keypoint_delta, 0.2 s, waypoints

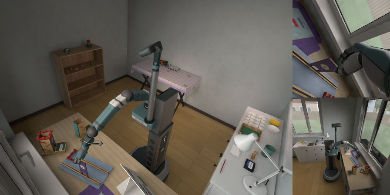R -385 1058 691, -23 97 10, -42 -1 -91, 24, tips 15 27 125, 21 67 125, 4 67 126. Base. Camera 1284, 5 56 82, 100 -8 0

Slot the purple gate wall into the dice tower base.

R500504500502500504498500496t500500500i500500500m500500500 B500500500
